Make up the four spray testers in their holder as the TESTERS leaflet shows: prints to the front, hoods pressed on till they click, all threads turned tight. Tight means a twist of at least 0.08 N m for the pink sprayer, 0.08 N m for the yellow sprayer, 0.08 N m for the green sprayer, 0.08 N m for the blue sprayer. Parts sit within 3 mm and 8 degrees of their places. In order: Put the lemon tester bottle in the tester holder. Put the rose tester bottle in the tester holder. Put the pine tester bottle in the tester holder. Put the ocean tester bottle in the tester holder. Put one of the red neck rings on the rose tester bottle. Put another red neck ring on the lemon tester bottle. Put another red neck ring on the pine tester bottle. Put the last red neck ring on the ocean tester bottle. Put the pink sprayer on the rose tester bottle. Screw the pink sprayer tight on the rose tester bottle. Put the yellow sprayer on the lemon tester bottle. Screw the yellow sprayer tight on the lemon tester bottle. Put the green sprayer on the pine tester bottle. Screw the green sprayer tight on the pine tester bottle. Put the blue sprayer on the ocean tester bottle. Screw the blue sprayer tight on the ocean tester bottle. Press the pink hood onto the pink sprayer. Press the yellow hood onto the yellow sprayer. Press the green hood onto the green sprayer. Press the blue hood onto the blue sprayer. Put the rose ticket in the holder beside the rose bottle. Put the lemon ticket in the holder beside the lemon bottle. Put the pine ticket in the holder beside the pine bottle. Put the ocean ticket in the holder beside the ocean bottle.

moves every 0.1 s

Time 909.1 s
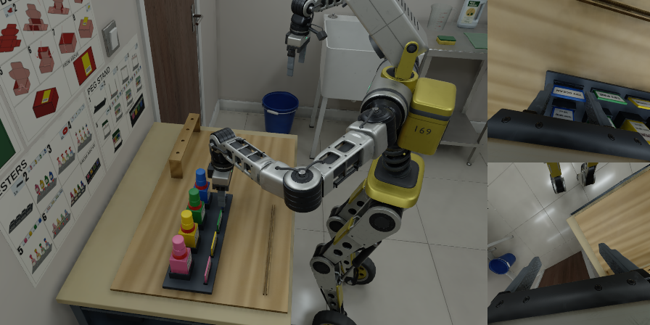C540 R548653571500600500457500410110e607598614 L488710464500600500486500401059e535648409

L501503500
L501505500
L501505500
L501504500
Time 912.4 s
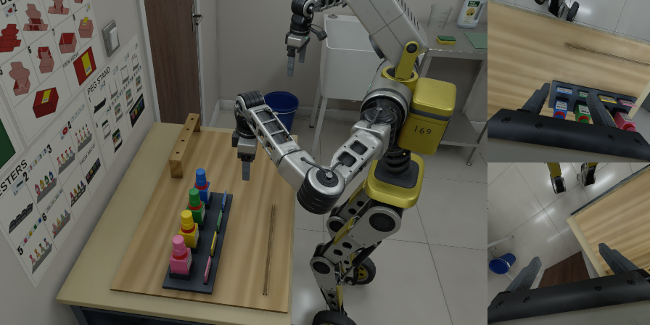C540 R548653571500600500457500410110e607598614 L505679461500600500486500401070e543641402

done
